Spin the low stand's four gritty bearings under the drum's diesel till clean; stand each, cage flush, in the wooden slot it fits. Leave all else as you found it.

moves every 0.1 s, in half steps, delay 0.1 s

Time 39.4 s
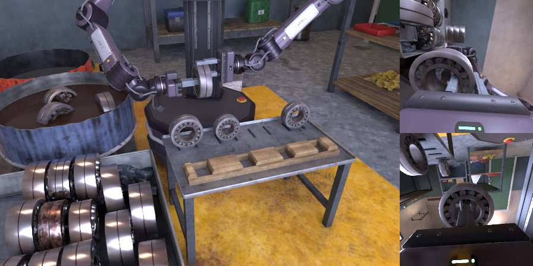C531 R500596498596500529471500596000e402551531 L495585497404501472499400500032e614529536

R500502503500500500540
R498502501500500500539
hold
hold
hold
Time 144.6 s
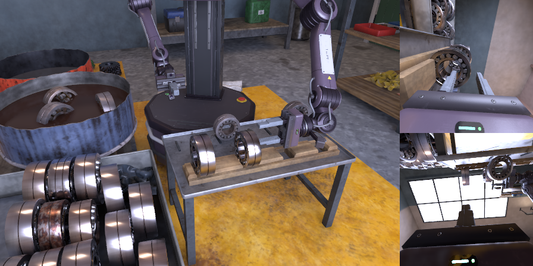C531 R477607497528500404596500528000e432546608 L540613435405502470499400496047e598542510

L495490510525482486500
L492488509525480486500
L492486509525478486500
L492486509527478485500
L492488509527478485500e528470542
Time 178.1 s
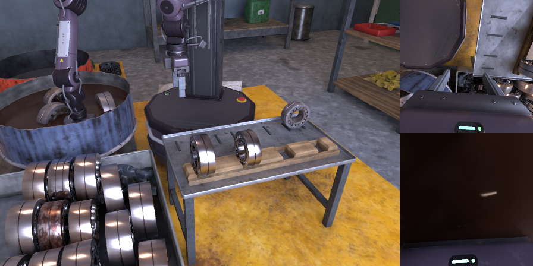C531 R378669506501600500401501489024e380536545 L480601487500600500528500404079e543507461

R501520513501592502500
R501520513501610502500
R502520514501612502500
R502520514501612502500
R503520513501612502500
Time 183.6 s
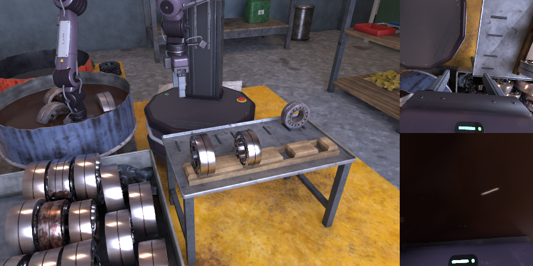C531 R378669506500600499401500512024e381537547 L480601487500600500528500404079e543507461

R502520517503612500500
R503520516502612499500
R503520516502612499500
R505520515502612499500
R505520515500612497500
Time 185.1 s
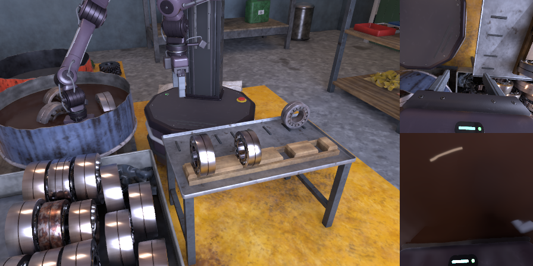C531 R378669508500600501599500489024e395551563 L480601487500600500528500404079e543507461

R505520503497612500500
R505520503498612501500
R505520506498612501500
R505520506498614501500
R505520506498614501500
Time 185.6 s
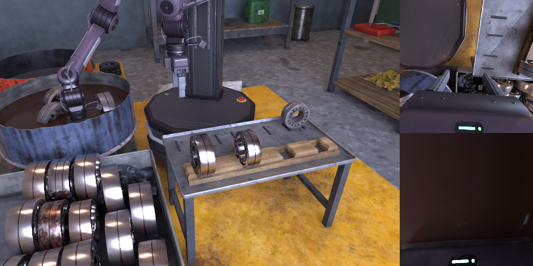C531 R378669507501600500541500409024e407558566 L480601487500600500528500404079e543507461

R507520508500598503500
R507520508500520503500
R504520507500436503500
R502520509498398501500
R502520509498390501500
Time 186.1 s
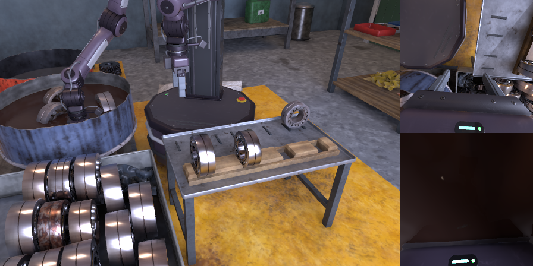C531 R378669507501600500525500403024e407558566 L480601487500600500528500404079e543507461

R504520510498388501500
R505520509498388501500
R505520509498388501500
R505520509500388500500
R505520509500388500500
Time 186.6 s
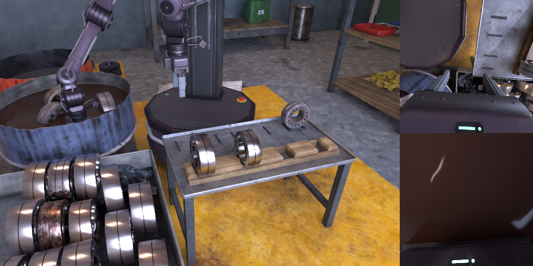C531 R378669507500600500596500473024e395552562 L480601487500600500528500404079e543507461

R506520510500388500500
R506520510500388500500
R506520510500388500500
R506520510500386500500
R508520512500386500500
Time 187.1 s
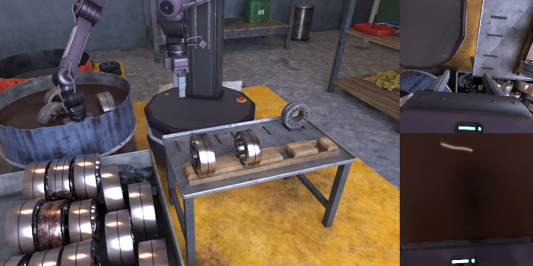C531 R377669507500600500572500569024e388546557 L480601487500600500528500404079e543507461

R508520512500388500500
R508520512500388500500
R508520512500388500500
R507520515500388500500
R507520515502386499500
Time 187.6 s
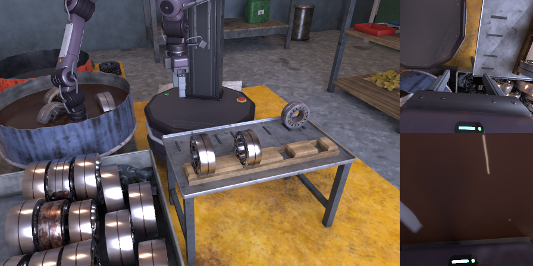C531 R377669506500600499487500599023e384542553 L480601487500600500528500404079e543507461

R506520516502386499500
R506520516503388500500
R506520516503388500500
R504520517503388500500
R504518517503394500500
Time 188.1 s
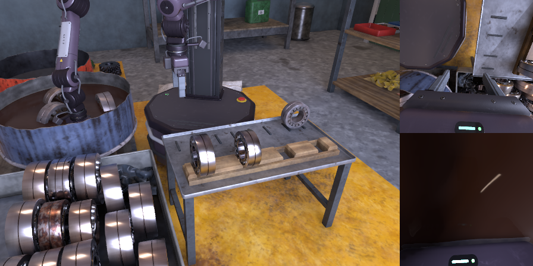C531 R378669506500600499408500538023e381537547 L480601487500600500528500404079e543507461

R503518519503434500500
R503518519503476500500
R502518517
hold
hold
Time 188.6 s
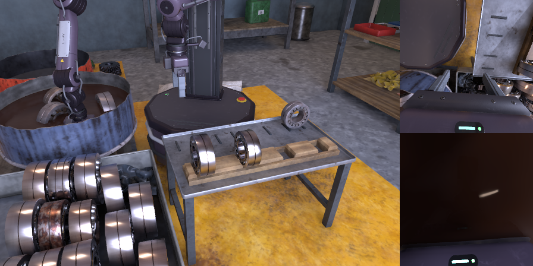C531 R378669506500600498401500490023e380535545 L480601487500600500528500404079e543507461

R502518517503544500500
R502518517503590500500
R503518516504610499500
R503518516503612497500
R505518515503612497500
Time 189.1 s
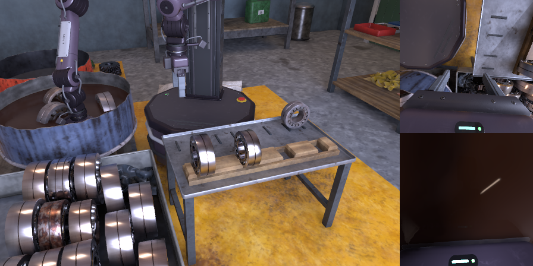C531 R378669506499600499414500551024e382538549 L480601487500600500528500404079e543507461

R506518516503612497500
R506518516502612496500
R506518513500612497500
R506518513500612497500
R508518512500612497500
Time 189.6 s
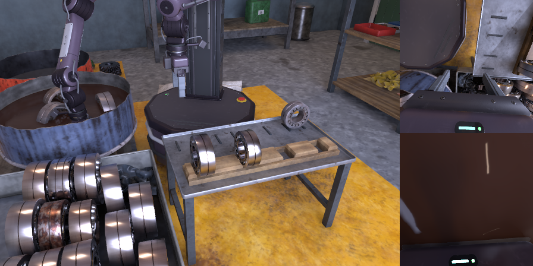C531 R377669507499600500500500600024e385543555 L480601487500600500528500404079e543507461

R506518510499614496500
R506518510497612497500
R505518509499612498500
R507518508499612498500
R505518509499614498500
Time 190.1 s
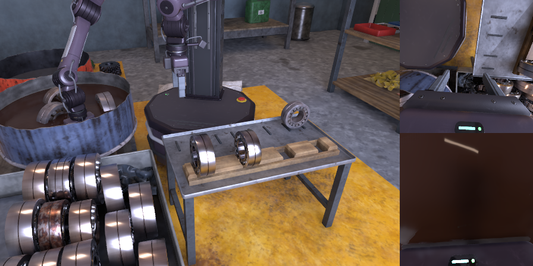C531 R378669507499600501587500550024e391548560 L480601487500600500528500404079e543507461

R504518507497612500500e527522516
R504518507497612500500
R504518505497612500500
R505518503497612500500
R504518505498614501500
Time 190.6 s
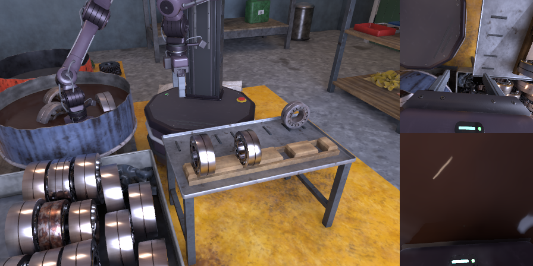C531 R378669508500600501592500460024e397553564 L480601487500600500528500404079e543507461

R504518505498612501500
R502518506498612501500
R505518506498614501500
R504518507498598501500
R505518509498522501500
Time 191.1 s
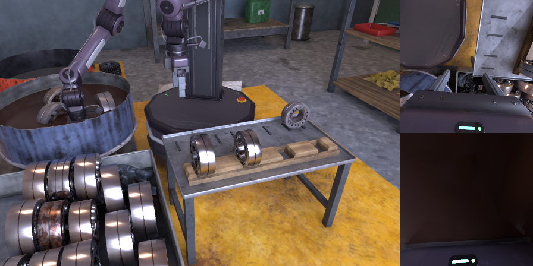C531 R378669507501600500502500400024e412560566 L480601487500600500528500404079e543507461

R504518507498440501500
R504518507498400501500
R504518507498392501500e446476496
R505518509498390501500
R505518509498390501500
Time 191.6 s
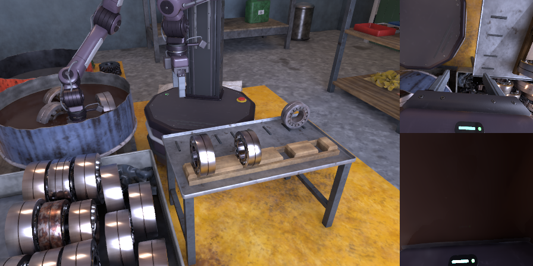C531 R378669507500600500560500420024e400555565 L480602487500600500528500404079e543508461

R505518509500390500500
R505518509500390500500
R507518508500390500500
R507514508500398500500
R507494508500436500500
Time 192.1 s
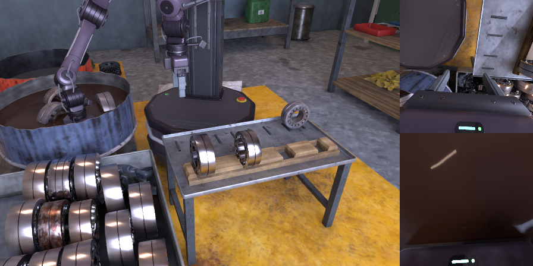C531 R377669507500600500600500509024e391549561 L480601487500600500528500404079e543508461

R507466508500476500500
R503426503
R499398498 L504500502500500500500
R497388500
R498386501
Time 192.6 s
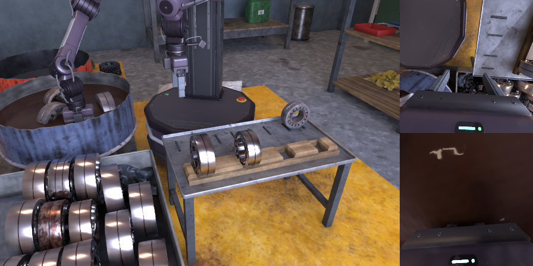C531 R378654508500600500596500528024e382539570 L480601487500600500528500404079e544507461

R500384500
R499384498
R499388498
R500398500
R500422500
